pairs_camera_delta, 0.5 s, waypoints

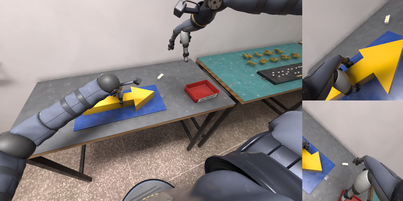R 115 -204 492, 0 66 75, -41 -68 61, 96, tips 15 -12 123, 24 105 124, 6 106 125, -10 40 66, -22 39 60. L -160 -9 613, 0 66 75, 27 72 -64, 50, tips 15 -13 124, 23 -78 125, 6 -78 125, -10 -40 64, -21 -39 57. Camera 496, 0 -66 -75

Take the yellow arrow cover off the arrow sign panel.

R: position x=+0 y=+0 z=+0 grip=-18 thumb thumb_x=+0 thumb_y=+12 thumb_z=+1 index index_x=+0 index_y=-15 index_z=+1 middle middle_x=+0 middle_y=-12 middle_z=+0 ring ring_x=+0 ring_y=+0 ring_z=+0 little little_x=+0 little_y=+0 little_z=+0 | L: position x=+0 y=-5 z=-6 grip=-15 thumb thumb_x=+4 thumb_y=-44 thumb_z=-14 index index_x=-2 index_y=+23 index_z=-5 middle middle_x=-1 middle_y=+22 middle_z=-7 ring ring_x=+0 ring_y=+0 ring_z=-5 little little_x=+1 little_y=+0 little_z=-3
